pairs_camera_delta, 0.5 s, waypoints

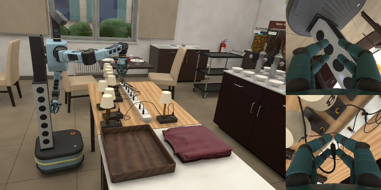R -170 -175 1678, -5 93 37, 52 -29 80, 4, tips 18 -10 131, 19 10 131, -19 12 132, -19 -11 132. L -926 177 2142, 16 87 -47, 85 -36 -38, 17, tips 19 17 131, 19 -17 131, -19 -16 131, -19 17 131. Base. Camera 1465, 7 -93 -36

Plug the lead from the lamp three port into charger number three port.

R: position x=+67 y=+75 z=-67 rotation rx=+0.3 ry=-19.2 rz=-18.0 grip=-1 middle middle_x=+0 middle_y=-20 middle_z=-9 ring ring_x=+0 ring_y=+19 ring_z=-9 | L: position x=+0 y=+0 z=+0 grip=+1 thumb thumb_x=+0 thumb_y=+0 thumb_z=-1 index index_x=+0 index_y=-1 index_z=-1 middle middle_x=+0 middle_y=+0 middle_z=+0 ring ring_x=+0 ring_y=+0 ring_z=+0 | base forward=+0 left=+0 turn_left=+0.0
